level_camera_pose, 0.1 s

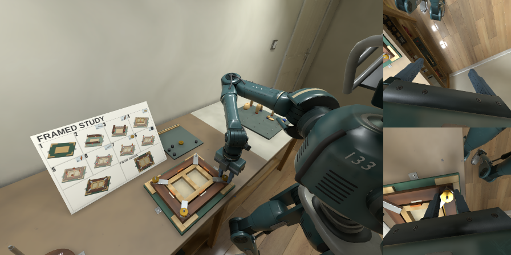R 177 570 469, 0 100 0, 72 0 -70, 34. L 134 376 10, 0 100 0, 3 0 -100, 110. Base. Camera 1432, 4 57 82, 100 -6 0
R544643367500600500572500430034 L533594253500600500503500400110 B500500500

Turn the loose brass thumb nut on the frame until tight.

R544643367500600500555500417015
